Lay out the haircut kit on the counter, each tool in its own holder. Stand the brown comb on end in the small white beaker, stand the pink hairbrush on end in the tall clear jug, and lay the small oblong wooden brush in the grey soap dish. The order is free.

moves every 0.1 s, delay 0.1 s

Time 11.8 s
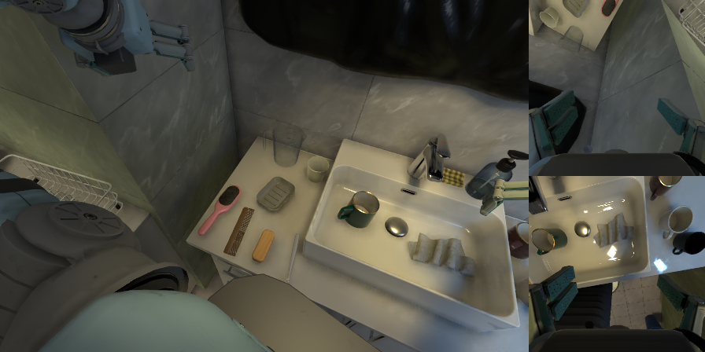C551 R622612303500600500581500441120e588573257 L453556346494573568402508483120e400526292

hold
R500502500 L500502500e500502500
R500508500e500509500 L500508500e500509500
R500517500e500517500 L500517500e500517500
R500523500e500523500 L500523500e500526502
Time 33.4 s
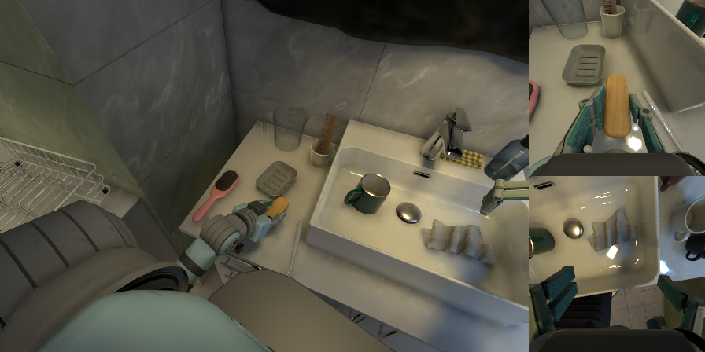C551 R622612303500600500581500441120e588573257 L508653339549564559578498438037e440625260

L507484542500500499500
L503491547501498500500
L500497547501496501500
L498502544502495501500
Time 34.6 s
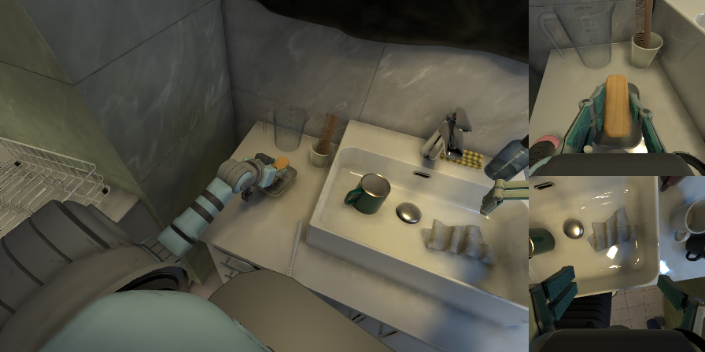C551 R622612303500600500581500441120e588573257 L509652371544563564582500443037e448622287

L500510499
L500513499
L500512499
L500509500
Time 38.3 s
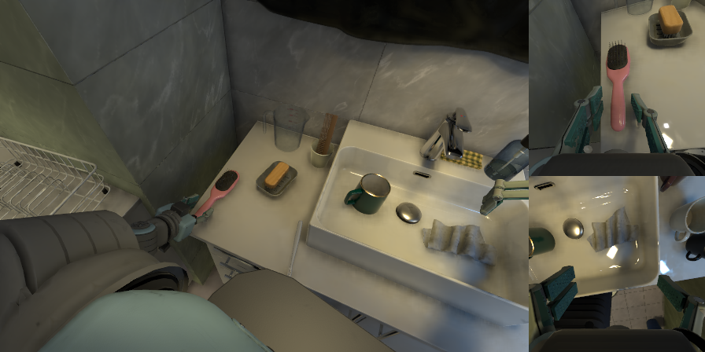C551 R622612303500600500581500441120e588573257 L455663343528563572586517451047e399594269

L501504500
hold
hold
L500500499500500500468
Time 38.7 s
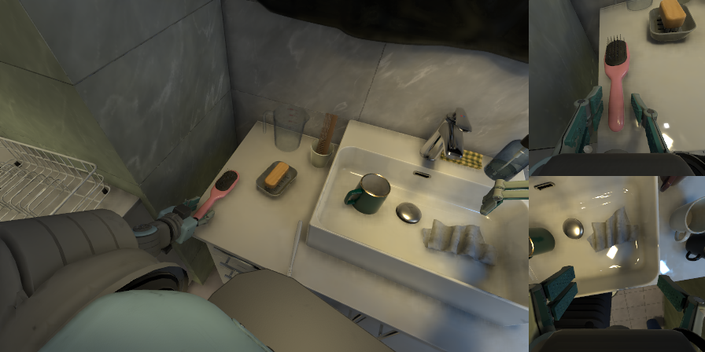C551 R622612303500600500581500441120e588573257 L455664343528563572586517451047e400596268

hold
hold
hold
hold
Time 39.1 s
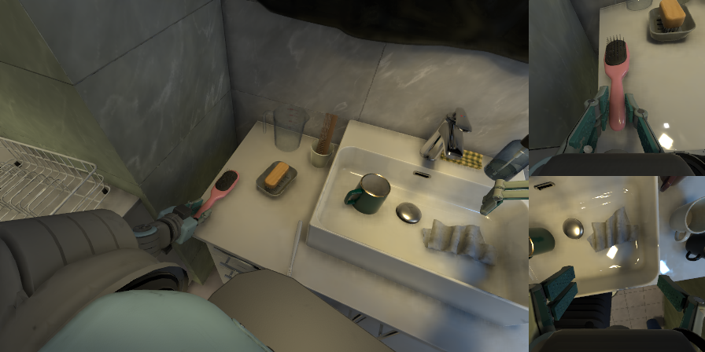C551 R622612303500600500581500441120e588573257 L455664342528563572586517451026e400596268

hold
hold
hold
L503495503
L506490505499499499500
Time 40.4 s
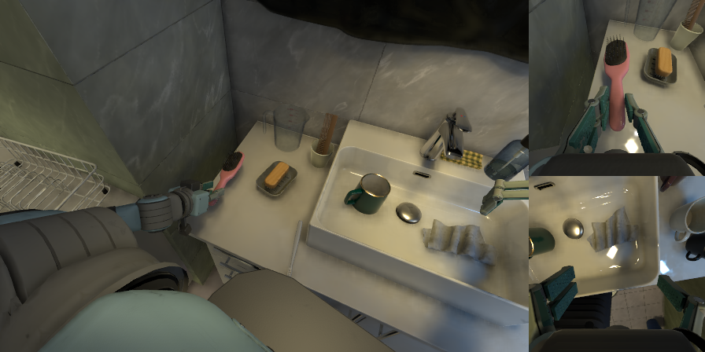C551 R622612303500600500581500441120e588573257 L467649351533565568594482472026e399589284

L515479512494490486500
L515478513493490486500
L515478514493490486500
L515477514493490486500
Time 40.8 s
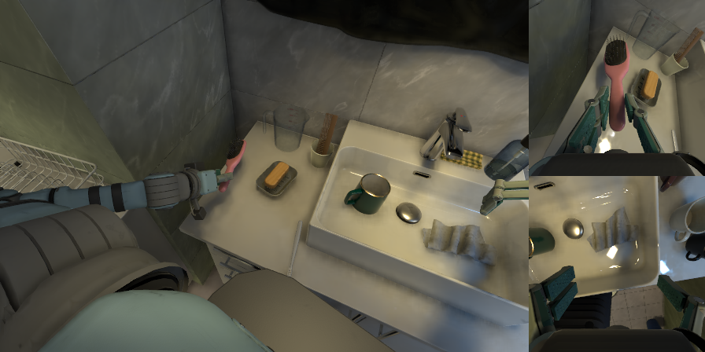C551 R622612303500600500581500441120e588573257 L473640357536566566591461490026e401585293

L515476514493490487500
L515475515493490487500
L516475516493490487500
L516475516493490486500
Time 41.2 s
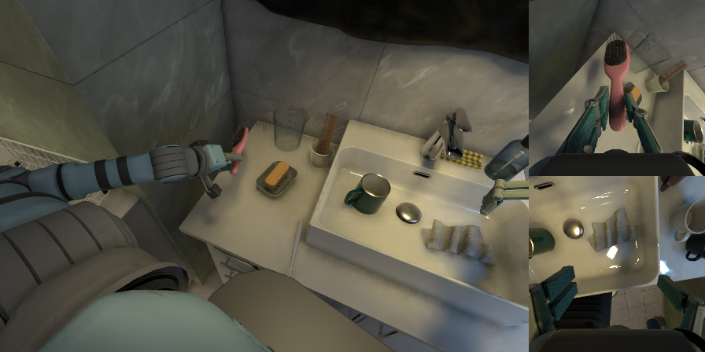C551 R622612303500600500581500441120e588573257 L480629363538567563582444510026e404584299

L515475516493490486500
L514475516493489487500
L514475517492489487500
L514475517492489487500
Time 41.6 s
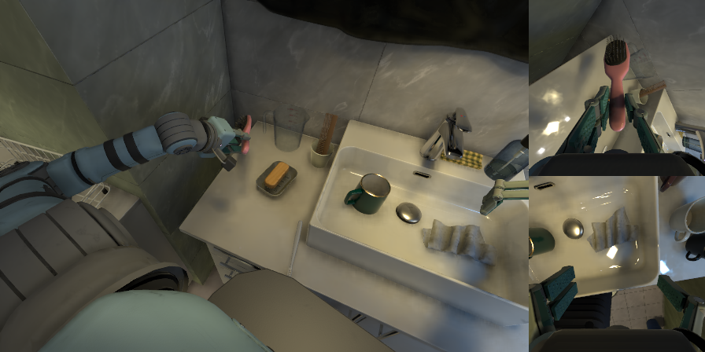C551 R622612303500600500581500441120e588573257 L486618370542568561566432531026e411588305

L513476517493490487500
L513478516493490487500
L512478516492489487500
L511479516492489488500
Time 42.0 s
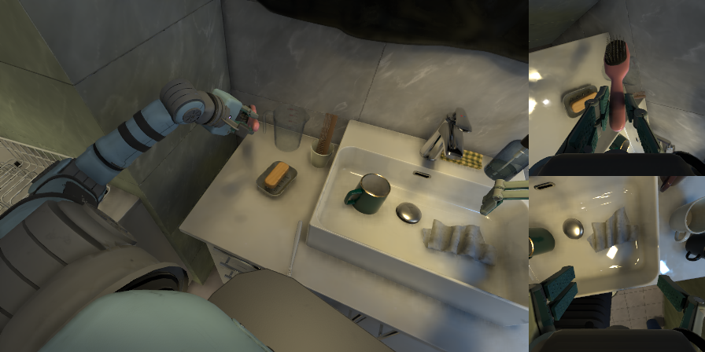C551 R622612303500600500581500441120e588573257 L491608378545567558546426549026e421593311

L511480516492489488500
L511481516492489487500
L510483515492489487500
L509484515492489488500
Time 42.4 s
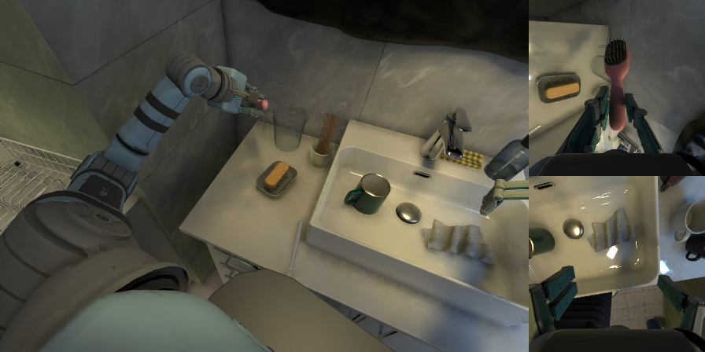C551 R622612303500600500581500441120e588573257 L496600385549567556523428566026e432594317

L509485515492489488500
L509486514492489488500
L509487514491489488500
L509488514491489488500
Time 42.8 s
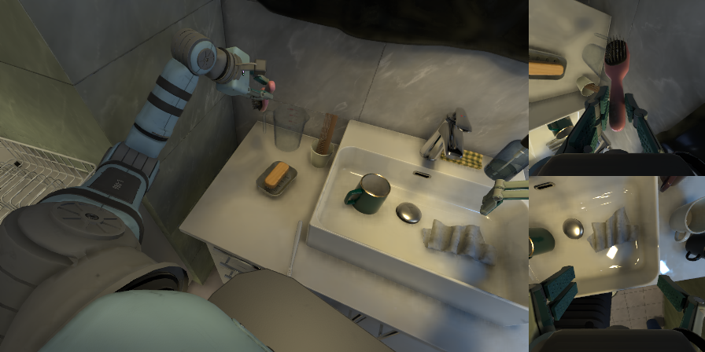C551 R622612303500600500581500441120e588573257 L500594391552566554499437578026e441593322

L508490514491489488500
L508491514491489488500
L508492513491489488500
L508493513491488488500
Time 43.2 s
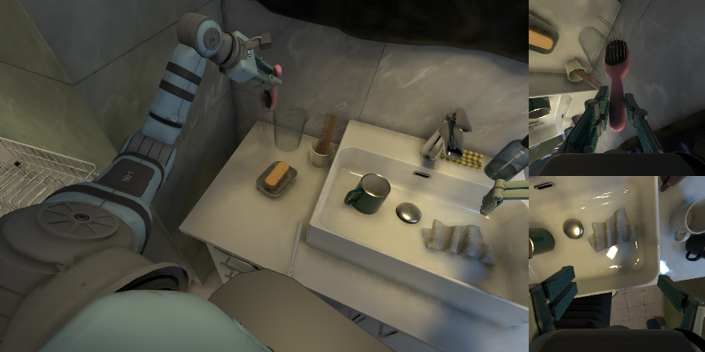C551 R622612303500600500581500441120e588573257 L504590397555565553476452584026e449590325

L508495513491489489500
L508496513491489488500
L508497512491489488500
L507498512491489488500
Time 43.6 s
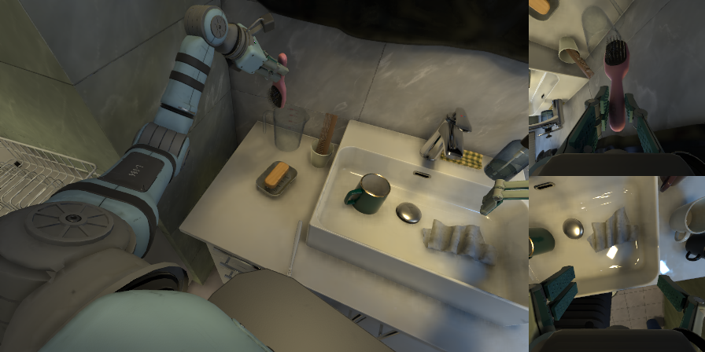C551 R622612303500600500581500441120e588573257 L508588403558563552456471585026e455587328

L508499512491490489500
L508500512492491490500
L508501511493492492500
L508502512494493493500
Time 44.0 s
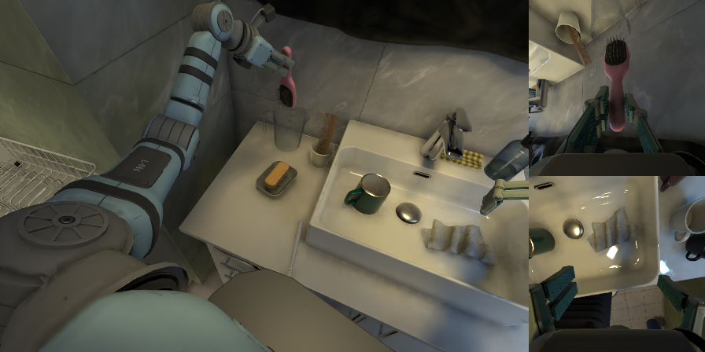C551 R622612303500600500581500441120e588573257 L512588408561560551442490581026e460584329

L507503511497496496500
L506502509499497498500
L503502505
hold
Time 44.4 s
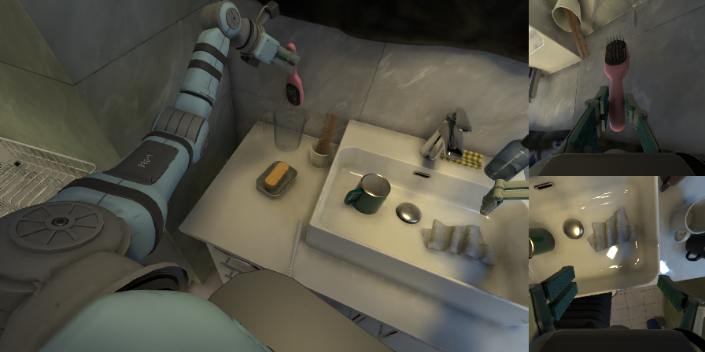C551 R622612303500600500581500441120e588573257 L515589412561560552438496578026e464581330

L499500499500500500500
hold
L499501500
L499507499
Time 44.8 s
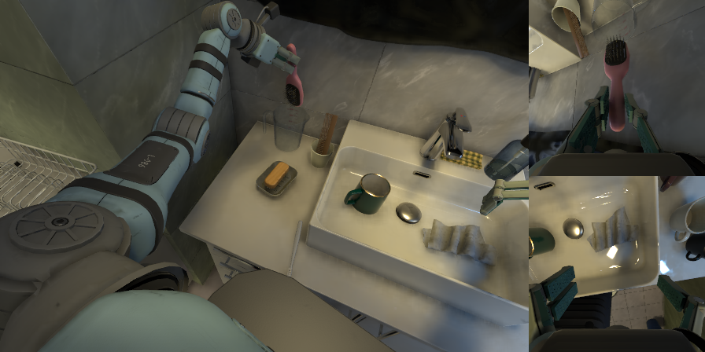C551 R622612303500600500581500441120e588573257 L515589412561560552438496578026e464581330

L499515498
L499526498
L499535499
L499539500
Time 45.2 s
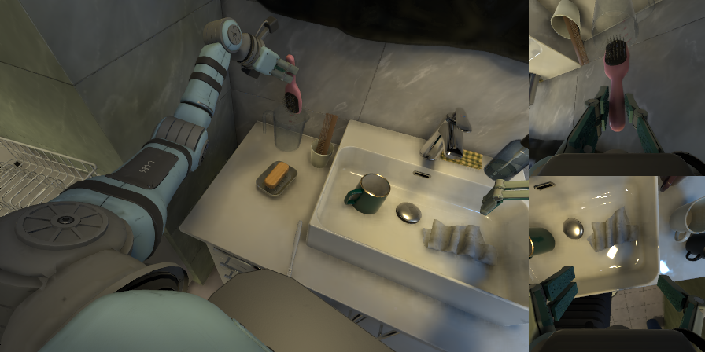C551 R622612303500600500581500441120e588573257 L514600411561560552438496578026e462587328

L500540499
L500540499
L500539499
L499533499
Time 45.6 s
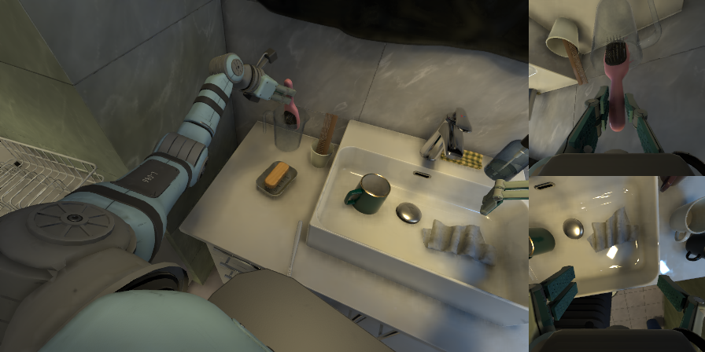C551 R622612303500600500581500441120e588573257 L515617411562560551438496579026e462593325

L499525499
L500516500
L500510500500500500518
hold
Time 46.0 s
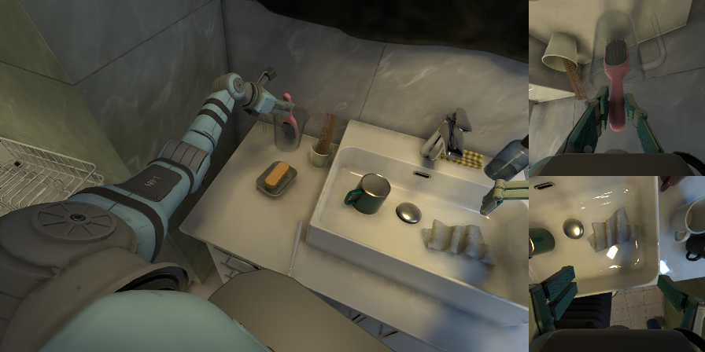C551 R622612303500600500581500441120e588573257 L515626411562560552438496579026e462594324

hold
L499500499
hold
L500500500
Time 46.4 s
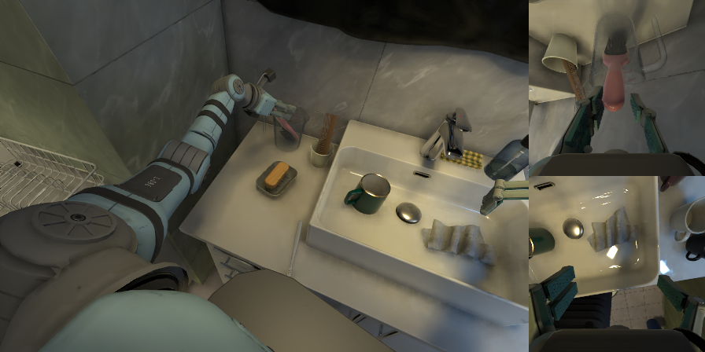C551 R622612303500600500581500441120e588573257 L514626411562560552438496578044e462595323

hold
hold
hold
L495495496
L491490492
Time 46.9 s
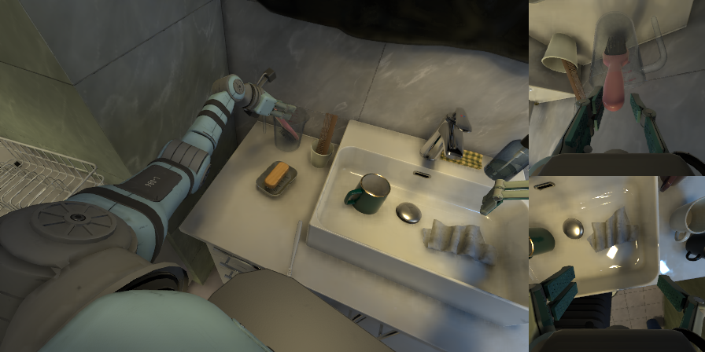C551 R622612303500600500581500441120e588573257 L513625410561560552438496578044e461595323

L491486489
L491482489
L491473490498500502500
L489465491497501504519
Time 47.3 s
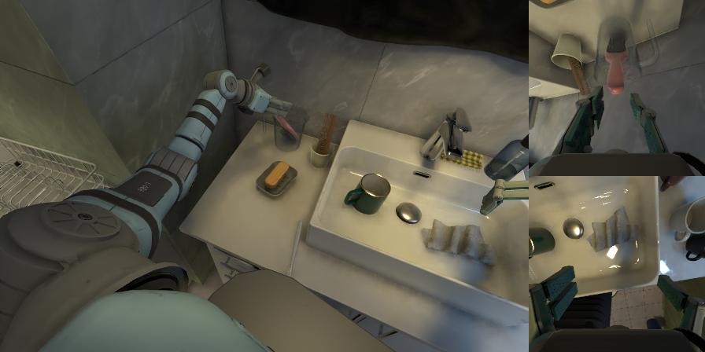C551 R622612303500600500581500441120e588573257 L510617406560561552438496578044e455597322

L481462492495501505500
L472461493494500506540
L467466495493500508529
L467472497493501508500
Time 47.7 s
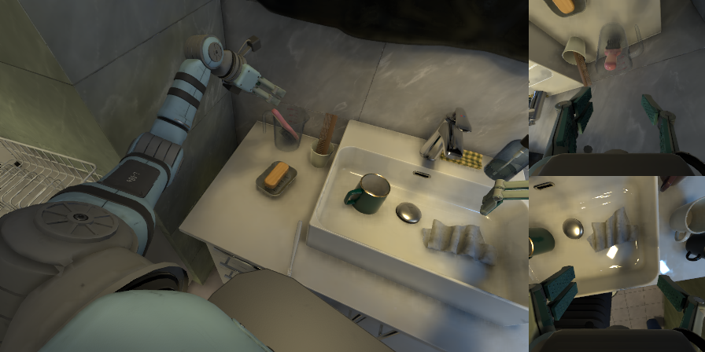C551 R622612303500600500581500441120e588573257 L499601403554570546438496578090e449588326

L475481498495501505500
L483488499497500503500
L492494500
hold
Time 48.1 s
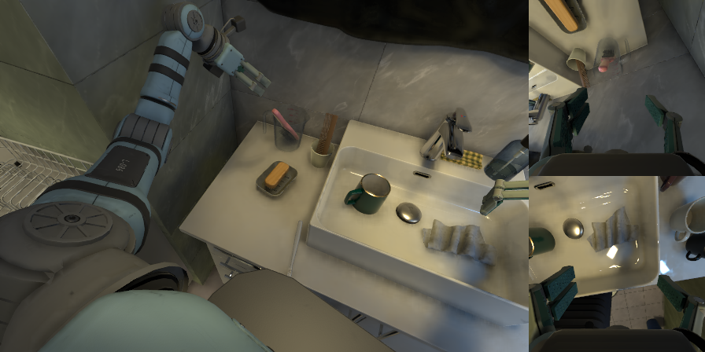C551 R622612303500600500581500441120e588573257 L491596403551575543439496579090e447583328

hold
hold
hold
hold
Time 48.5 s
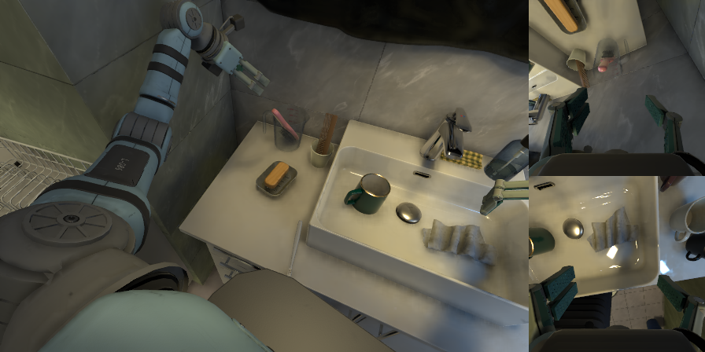C551 R622612303500600500581500441120e588573257 L491595403551575543439496579090e447583328

hold
hold
hold
hold
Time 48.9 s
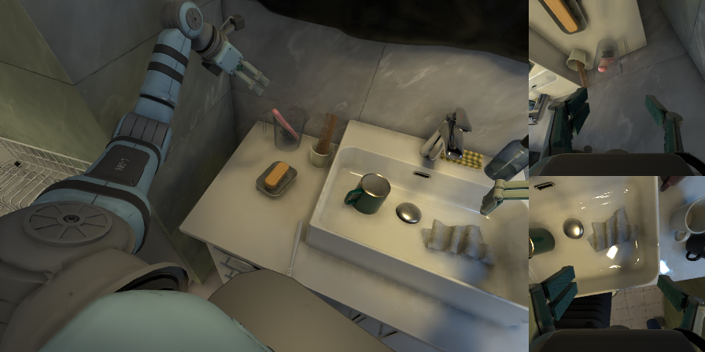C551 R622612303500600500581500441120e588573257 L491595403551575543439496579090e447583328

done
